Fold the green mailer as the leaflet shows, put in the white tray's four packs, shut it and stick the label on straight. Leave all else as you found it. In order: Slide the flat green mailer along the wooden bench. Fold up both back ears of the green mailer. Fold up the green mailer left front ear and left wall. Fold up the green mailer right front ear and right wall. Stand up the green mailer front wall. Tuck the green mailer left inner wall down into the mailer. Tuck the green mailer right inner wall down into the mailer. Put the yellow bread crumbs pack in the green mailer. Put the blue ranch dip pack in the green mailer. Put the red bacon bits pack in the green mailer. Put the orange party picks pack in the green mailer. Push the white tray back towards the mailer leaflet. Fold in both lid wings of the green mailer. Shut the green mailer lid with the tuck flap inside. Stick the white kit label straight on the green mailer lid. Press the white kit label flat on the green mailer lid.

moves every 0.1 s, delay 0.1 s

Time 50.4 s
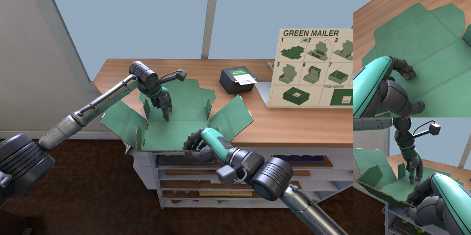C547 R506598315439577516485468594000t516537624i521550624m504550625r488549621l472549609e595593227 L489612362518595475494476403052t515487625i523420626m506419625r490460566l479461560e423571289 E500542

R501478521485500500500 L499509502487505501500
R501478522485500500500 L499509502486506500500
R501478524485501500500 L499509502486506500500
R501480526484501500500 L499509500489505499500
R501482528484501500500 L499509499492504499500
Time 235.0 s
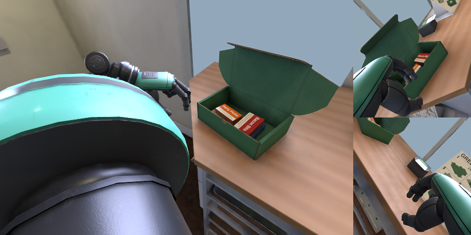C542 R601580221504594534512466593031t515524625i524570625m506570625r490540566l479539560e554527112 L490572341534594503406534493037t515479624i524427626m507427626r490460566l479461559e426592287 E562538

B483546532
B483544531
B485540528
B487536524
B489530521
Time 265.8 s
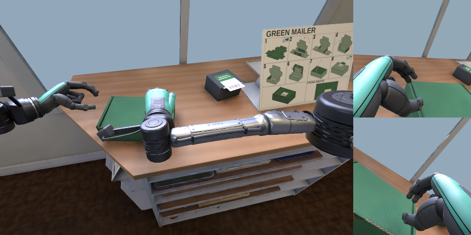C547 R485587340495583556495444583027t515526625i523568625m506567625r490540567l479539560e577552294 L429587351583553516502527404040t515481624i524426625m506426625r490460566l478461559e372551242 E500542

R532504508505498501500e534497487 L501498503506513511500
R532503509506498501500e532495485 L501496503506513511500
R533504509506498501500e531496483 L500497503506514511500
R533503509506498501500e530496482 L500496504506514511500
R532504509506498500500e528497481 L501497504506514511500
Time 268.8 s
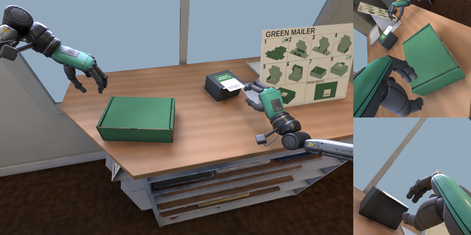C547 R563597375473544586487410542027t515525625i523568625m506567625r490540567l479539560e613550265 L428581358502600501400502493040t515481624i524426625m506426625r490460566l478461559e392548279 E500542

R490501521
R492500518e488502516
R494500513
hold
hold
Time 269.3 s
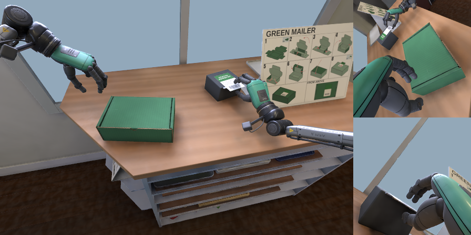C547 R558597384473544586487410542027t515525625i523568625m506567625r490540567l479539560e608552272 L428581358502600500400502493040t515481624i524426625m506426625r490460566l478461559e392548279 E500542

hold
Rt500502500m500499500
Rt500507500i500496500m500495500
hold
Rt500506500i500495500m500495500
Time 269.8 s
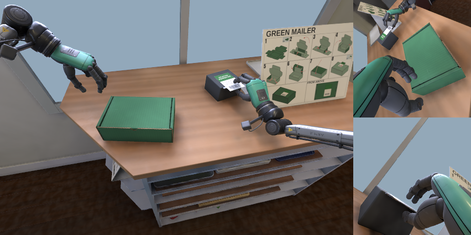C547 R558597384473544586487410542019t515531625i523565625m506564625r490540567l479539560e608552272 L428581358502600500400502493040t515481624i524426625m506426625r490460566l478461559e392548279 E500542

Rt500506500i500495500m500495500
Rt500506500i500495500m500495500
Rt500506500i500495500m500495500
Rt500506500i500495500m500495500
Rt500506500i500495500m500495500
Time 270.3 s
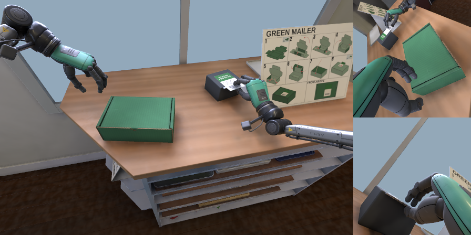C547 R558597384473544586487410542004t515538625i524558625m506557626r490540567l479539560e608552272 L428581358502600500400502493040t515481624i524426625m506426625r490460566l478461559e392548279 E500542

Ri500495500m500494500
Rt500503499i500494500m500499499
Rt500506498i499498499m500496498r500500499l500500499
Rt501512496i499497498m499494497r500500497l500500498
Rt501516494i498495497m499492496l501500497
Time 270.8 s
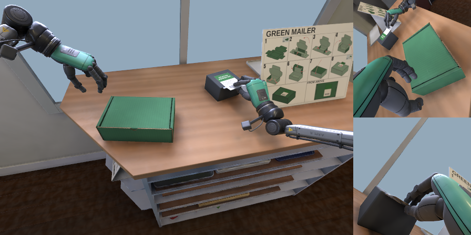C547 R558597384473544586487410542000t515541625i524555626m507555626r490540565l478540559e608552272 L428581358502600500400502493040t515481624i524426625m506426625r490460566l478461559e392548279 E500542

Rt501514494i499494497r500500497
Rt502513495r500500497l501501497
Rr500500497
Rr500500497l500500498
Rr500500497l500500498
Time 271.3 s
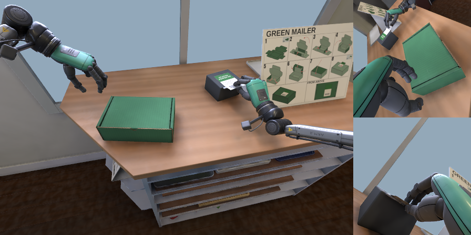C547 R558597384473544586487410542000t515543624i524555625m506555626r490540561l479540555e608552272 L428581358502600500400502493040t515481624i524426625m506426625r490460566l478461559e392548279 E500542

Rl500500498
Rr500501497l500501498
hold
hold
Ri498494498r500501499l500501498
R500499500
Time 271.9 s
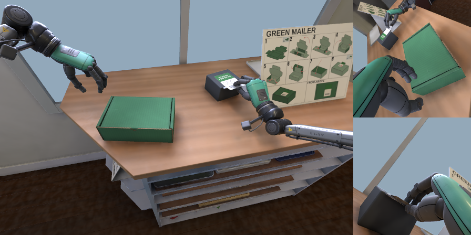C547 R558597384473544586487410542000t515543624i524555625m506555626r490541557l478541552e608552272 L428581358502600500400502493040t515481624i524426625m506426625r490460566l478461559e392548279 E500542

R501496499
R501491497t502512496r499502499
R503484494
R504477491
R504472491
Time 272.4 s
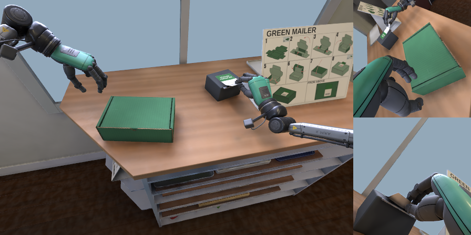C547 R559591382473544586487410542000t515544624i523555625m506554626r490543556l478542550e612549268 L428581358502600500400502493040t515481624i524426625m506426625r490460566l478461559e392548279 E500542

R504471491
R506467488
R507459484
R506467485e512484481
R503484492e505491492
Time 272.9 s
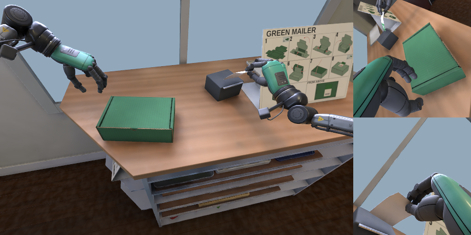C547 R562574376474544586487410542000t515544624i523555625m506554626r490543556l478542550e618543259 L428581358502600500400502493040t515481624i524426625m506426625r490460566l478461559e392548279 E500542

hold
hold
hold
hold
R480491493501503500500t501510496i499493497 L504500500
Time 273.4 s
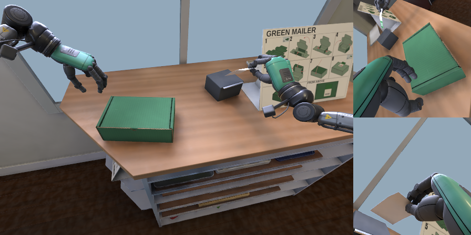C547 R563572375473544586487410542000t515544624i523555625m506554626r490543556l478542550e619540257 L428581358502600500400502493040t515481624i524426625m506426625r490460566l478461559e392548279 E500542

R461482488502505500500 L507500502
R452482486502507500500 L508501503
R451486485502507500500 L508501504
R451490485502507499500e484503526 L509501504
R451492485501507499500e479502531 L509500503500501500500
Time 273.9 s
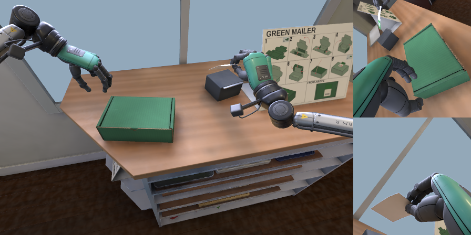C547 R539565368484541590492409540000t515543624i523554625m506554625r490543556l478542550e615542266 L432582359502600500400502493040t515481624i524426625m506426625r490460566l478461559e394548281 E500542

R450495485501507499500e474506534 L509500503
R450497485500507499500e468510535 L508501503
R450499485500507500500e464512534 L508501503
R450500485500507500500e458513533 L508500503
R450502485499506500500e454514530 L509500503
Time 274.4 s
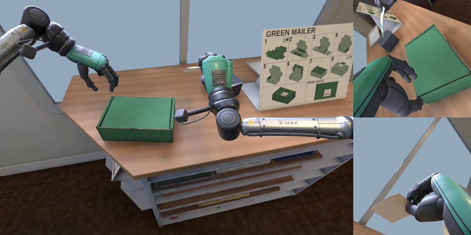C547 R512564359496541591496409541000t515543624i523554625m506554625r490543556l478542550e597547284 L437583361502600500400502494040t515481624i524426625m506426625r490460566l478461559e397548283 E500542

R451503485499506500500e451516526 L509500503
R451505485499506500500e447516522 L509501503
R451507484499506500500e444515518 L508501503
R451507484498506500500e443514512 L508500503
R452510484498506501500e444522504 L509501503
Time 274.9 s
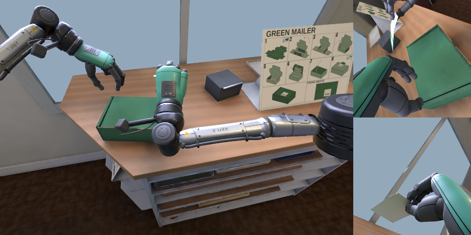C547 R488566352506543590501410543000t515543624i523554625m506554625r490543556l478542550e574554294 L441583363502600500400502494040t515481624i524426625m506426625r490460566l478461559e399548285 E500542

R455516483498506501500e446535492 L509500503
R462523483497507501500e452543482 L509501503
R478528486e471540478 L509500503
R493531489e491533479 L509501503500501500500
R500525492499499500500e500521486 L509500503
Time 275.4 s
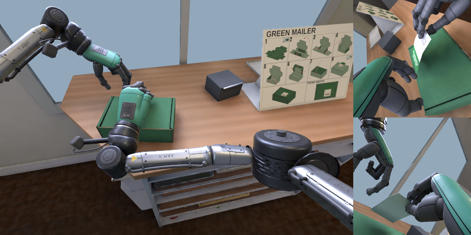C547 R470580343515547587507412547000t515543624i523554625m506554625r490543556l478542550e548575287 L446584365502600500400502495040t515481624i524426625m506426625r490460566l478461559e403548288 E500542

R501517494 L509500503
R501509496499500500500 L505500502
hold
hold
hold
